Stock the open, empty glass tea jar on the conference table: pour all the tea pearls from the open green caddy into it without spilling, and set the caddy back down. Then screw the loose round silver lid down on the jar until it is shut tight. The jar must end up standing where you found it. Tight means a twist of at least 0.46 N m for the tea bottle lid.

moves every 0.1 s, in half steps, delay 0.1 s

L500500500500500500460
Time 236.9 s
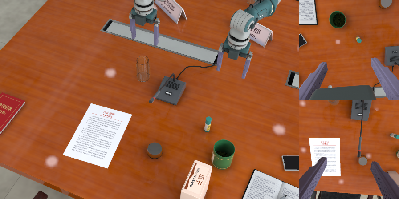C551 R492761532500600500591500459080e446710562 L568766494500600500409500541080e600717539

R500500500502502499500 L502504495498500501460
R499500503503504496500 L503510489495500503460
R497500504506510490500 L508520477487500505500
R497502506509516484500 L512530464478500510460
R495502507512520480500 L513540449471500514463
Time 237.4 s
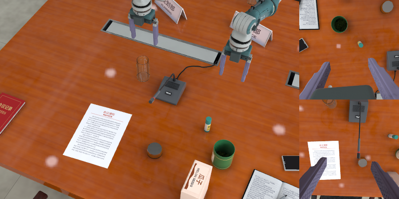C551 R492761532505600503589497454080e445710563 L569769490497600493409500541064e601716540

R494500510514524476500 L516546441467500515500
R494500510516526475500 L518550438465500515500
R494500510516526475500 L518550438463500516500
R494500510516526475500 L518548438463500516500
R494502510516526475500 L520548437464500517500
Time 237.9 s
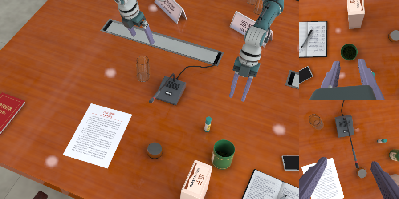C551 R490761535529595513574486435080e438715567 L574782475483592464409500541032e605717546

R490510515515524474500 L519544442467500515500
R485520522515524474500 L515540448470498512500
R474538532516526475500 L511532462475498509500
R467556543516526475500 L509520475483500507500
R462566552514524476500 L506510485490500503500
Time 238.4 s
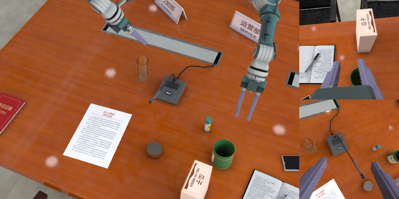C551 R486765540551584516555482418080e429723578 L578791463474578443409500541032e602728549

R461572558514526476500
R465570565516526475500 L500502500
R471566573516524475500
R477560579516524475500
R483556586516526475500
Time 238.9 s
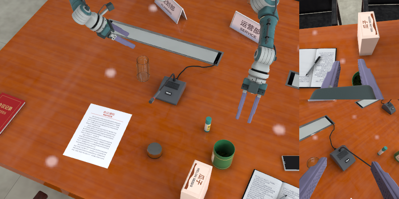C551 R477785558574566512528485405080e420733602 L579793461473575440409500541032e601730549

R486554592516526475500
R489552593514524476500
R490548585514522476500
R489542576514520479500
R491532559510516485500
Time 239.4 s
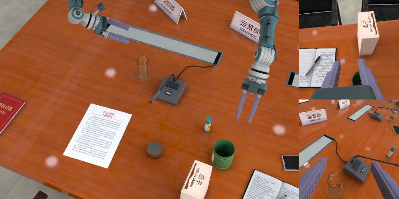C551 R473798579588548501505494400080e420736623 L579793461473575440409500541032e600730549

R494520540507510492500
R497510520504506495500
hold
hold
R502500499
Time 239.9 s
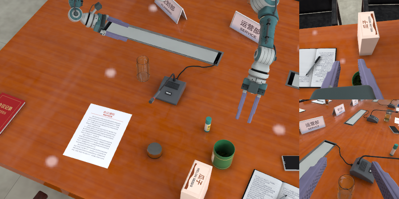C551 R472803589591541495495500400080e422737629 L579793461473575440409500541032e601730549

hold
hold
R500502500
R500508500e502508499 L500506500e499506498
R500516500e500518500 L500518500e499516498
R500528500e498530501 L500530500e499530498
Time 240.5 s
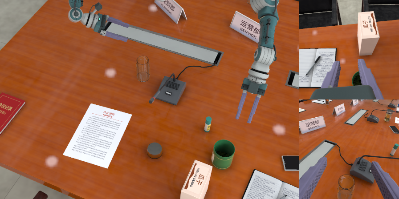C551 R472803589591541496495500400080e422738628 L579793461473575440409500541032e600730549

R500538500e499540498 L500538500e499540498
R500548500e503546496 L500548500e496546497
R500550500e504548495 L500550500e495546498
R500546500e503544496 L500544500e497544499
R500540500e500540500 L502540499e499540498
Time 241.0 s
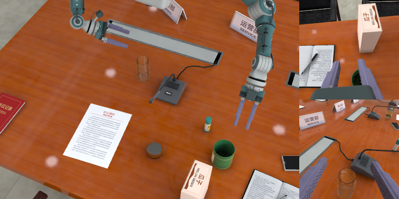C551 R472813589591541496495500400080e423748628 L579803461473575440409500541032e600740549

R500540500e500540500 L500542500e499540498
R500540500e500540500 L500540500e499540498
R500538500e498538501 L500536500e502538499
R500540500e498540501 L500538500e502540499
R500542500e500542500 L500542500e499542498
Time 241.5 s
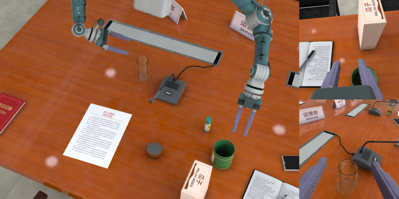C551 R472824589591541496495500400080e423759628 L579814461473575440409500541032e600751549

R500538500e500540500 L500540500e500540500
R500538500e500540500 L500538500e500540500
R498540501e500540500 L500540500e500540500
R500540500e500540500 L500540500e499540498
R500538500e500540500 L500538500e502538499
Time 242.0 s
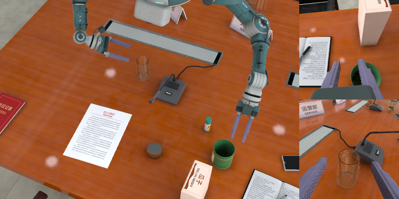C551 R472836589591541496495500400080e423770628 L579826461473575440409500541032e600762549

R500538500e498540501 L500538500e502538499
R500542500e499542498 L500542500e500542500
R500542500e499542498 L500542500e499542498
R500536500e498538501 L500536500e502538499
R500526500e494530506 L500526500e507532501
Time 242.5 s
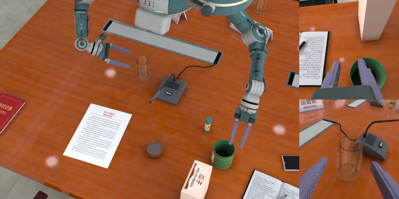C551 R472847589591541496495500400080e423781628 L579837461473575440409500541032e600773549

R500514500e494518506 L500514500e504518500
hold
L500500500
hold
hold
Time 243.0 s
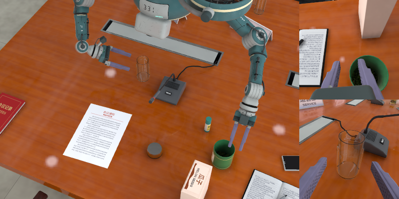C551 R472850589591541496495500400080e422785629 L579840461473575440409500541032e601777549

R508508498 L500508500
R517518498 L500518500
R530530497 L500532500
R541538496500498500500 L498546501
R548538497 L499552503
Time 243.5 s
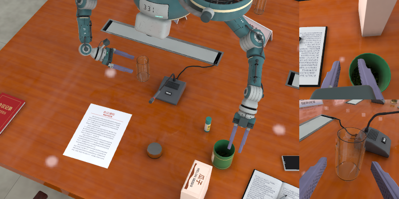C551 R477855588591541496495500400080e424787627 L579845461473575440409500541032e599779549

R546534497 L500550500502500499500
R542528498 L500542500
R538524498 L498534501
R533516498 L501520502
R527512499 L501512502
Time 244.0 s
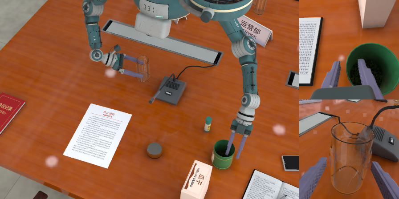C551 R487862587591541497496500400080e431794624 L578856461473576441409500541032e591785546

R520508498
R512504500
hold
hold
R500502500
hold
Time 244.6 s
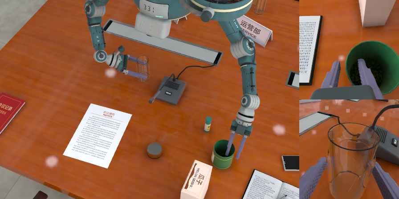C551 R492864587591541497496500400080e433796624 L578857461473576441409500541032e590786546

R500500500
R500498500499500498460 L500500500501500502468
R500500500499500498460
R500500500500500500460
hold
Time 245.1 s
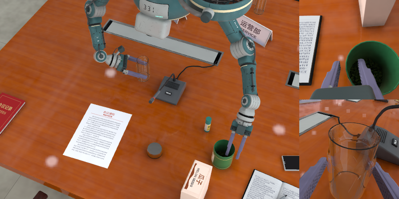C551 R492864587591540497496500400080e434796623 L578857461473576441409499541032e590786546

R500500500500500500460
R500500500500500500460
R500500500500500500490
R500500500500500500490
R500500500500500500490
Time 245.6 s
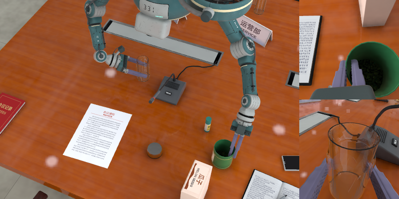C551 R492864587591540497496500400065e433796624 L578857461473576441409500541008e590786546

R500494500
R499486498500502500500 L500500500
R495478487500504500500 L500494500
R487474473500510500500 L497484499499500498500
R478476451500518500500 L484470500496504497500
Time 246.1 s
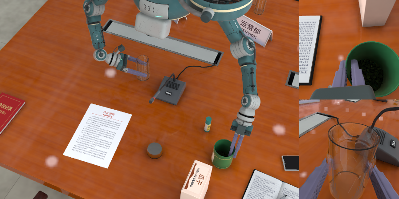C551 R492862587591541495495500400066e432795625 L578857462473576441409499541007e590786546

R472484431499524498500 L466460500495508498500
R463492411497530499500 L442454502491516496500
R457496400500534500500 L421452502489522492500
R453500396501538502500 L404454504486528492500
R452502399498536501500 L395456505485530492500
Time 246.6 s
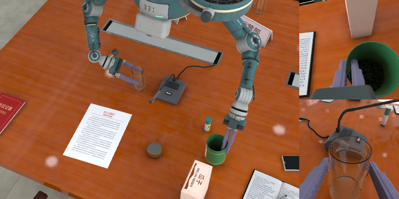C551 R483858567588540475472500404070e431794622 L567847462470574439414507550007e596782549

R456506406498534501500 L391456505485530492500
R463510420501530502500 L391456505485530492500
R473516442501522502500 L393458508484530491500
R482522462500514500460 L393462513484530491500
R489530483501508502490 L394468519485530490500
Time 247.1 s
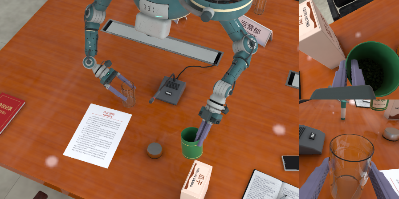C551 R473859545578540452447500415064e435797613 L539835463460568439432522570007e591785547

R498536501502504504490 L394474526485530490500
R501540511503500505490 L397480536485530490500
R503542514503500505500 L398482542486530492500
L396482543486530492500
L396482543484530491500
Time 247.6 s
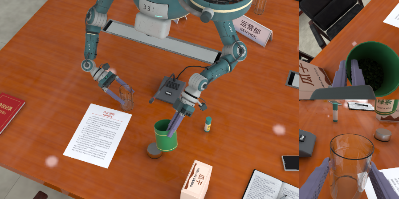C551 R471859541577537448444500417064e437797609 L513829470451564441453537580007e581790544

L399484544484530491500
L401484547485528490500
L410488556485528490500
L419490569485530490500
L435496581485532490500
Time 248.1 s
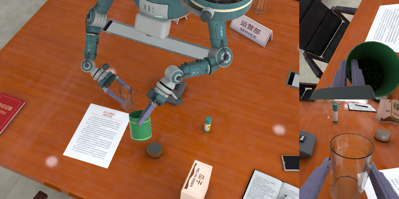C551 R471859541578536448444500417064e437798609 L482825483441561448482553583007e567793541

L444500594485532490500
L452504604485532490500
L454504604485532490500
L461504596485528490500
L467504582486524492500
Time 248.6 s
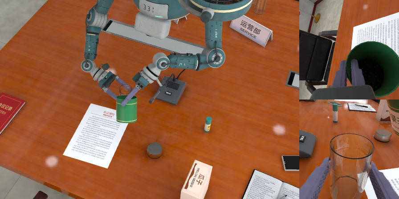C551 R471859541578536448444500417064e437798609 L466824507433560457511565575007e561796545

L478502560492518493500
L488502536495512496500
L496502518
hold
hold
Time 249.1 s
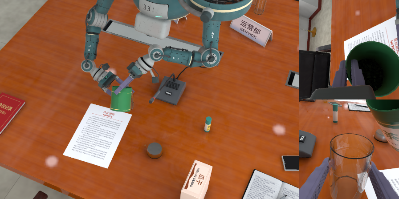C551 R471859541578536448444500417064e437798609 L460825521430560462524570567007e557798547

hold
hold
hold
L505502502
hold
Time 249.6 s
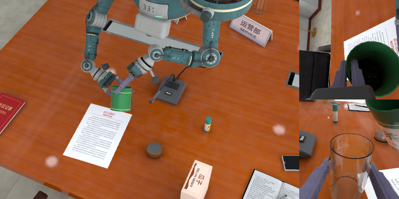C551 R471859541578536448444500417064e437798609 L460825521430560462524570567007e557798547

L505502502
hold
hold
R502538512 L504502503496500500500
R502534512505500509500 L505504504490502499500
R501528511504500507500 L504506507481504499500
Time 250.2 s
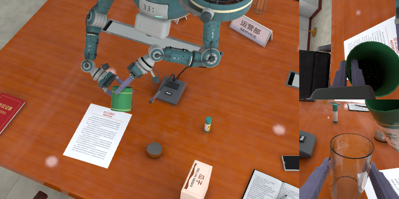C551 R471859541578536448444500417064e437798609 L460825521430560461524571566007e558798548

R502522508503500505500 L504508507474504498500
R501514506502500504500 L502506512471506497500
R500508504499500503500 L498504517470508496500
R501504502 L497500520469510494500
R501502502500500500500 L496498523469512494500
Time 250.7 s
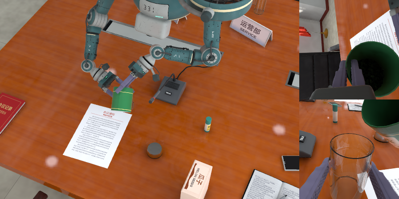C551 R471859541577536448444500417064e437798609 L461827524429552452529583548007e559801552

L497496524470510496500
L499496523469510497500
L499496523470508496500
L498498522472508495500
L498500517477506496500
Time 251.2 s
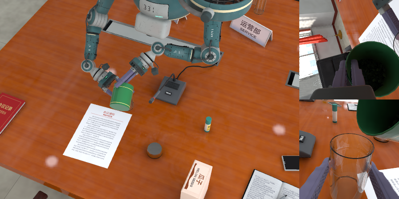C551 R471859540577536448444500417064e437798609 L460826530426541446536591520007e560802556

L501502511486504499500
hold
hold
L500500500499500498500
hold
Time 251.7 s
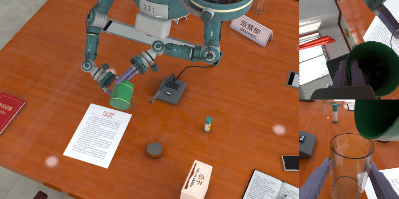C551 R471859541577536448444500417064e437798609 L460826532425535444538592508007e560803558

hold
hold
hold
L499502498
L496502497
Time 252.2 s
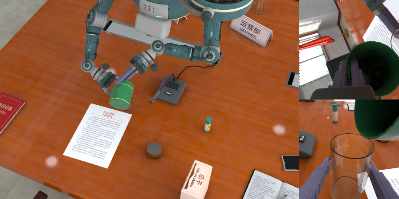C551 R471859541577536448444500417064e437798609 L460825532425536444538592508007e560803558

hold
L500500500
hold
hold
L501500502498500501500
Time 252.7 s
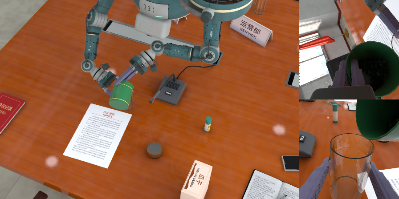C551 R471859541577536448444500417064e437798609 L460826532425536444538592508007e559803558

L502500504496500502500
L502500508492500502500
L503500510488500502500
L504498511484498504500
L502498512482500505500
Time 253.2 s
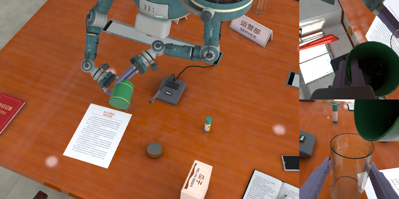C551 R471859541577536448444500417064e437798609 L460825534425530441537593501007e560803560

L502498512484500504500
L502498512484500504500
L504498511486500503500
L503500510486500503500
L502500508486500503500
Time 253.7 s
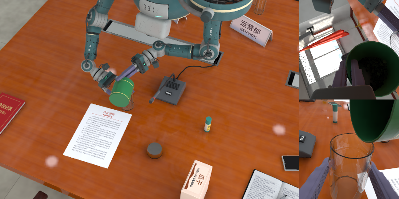C551 R471859541577536448444500417064e437798609 L461825537424519438533594488007e560805564

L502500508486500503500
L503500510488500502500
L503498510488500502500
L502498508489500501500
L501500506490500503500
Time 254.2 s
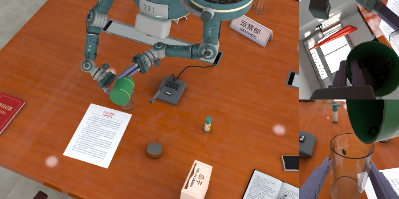C551 R471859541577536448444500417064e437798609 L461825539424509436531592476007e560805566

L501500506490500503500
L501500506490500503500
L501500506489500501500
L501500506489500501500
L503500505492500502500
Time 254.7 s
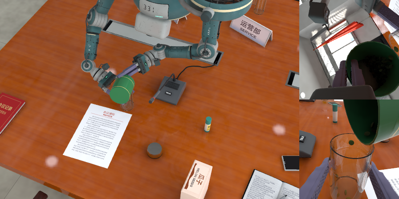C551 R471859541577536448444500417064e437798609 L462825541424502435529590468007e558805567

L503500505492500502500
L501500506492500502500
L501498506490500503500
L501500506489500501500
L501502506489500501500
